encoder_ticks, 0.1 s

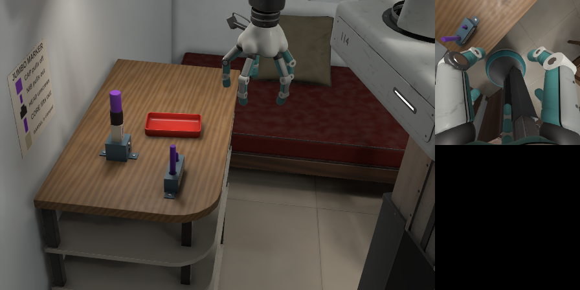R joints 72 42 124 -2 14 136, 184 -380 241, -1 0 -100, -90 43 1, 121, tips 0 -71 147, 64 -21 147, 39 54 147, -39 54 147, -64 -21 147. Torso joints 995. Camera 522 640 813, -20 -80 -57, -98 21 5
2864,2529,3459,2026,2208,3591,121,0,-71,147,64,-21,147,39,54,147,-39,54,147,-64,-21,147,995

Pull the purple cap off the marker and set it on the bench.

2809,2559,3392,2052,2243,3376,104,0,-64,147,54,-17,147,32,45,147,-33,45,147,-54,-18,147,995
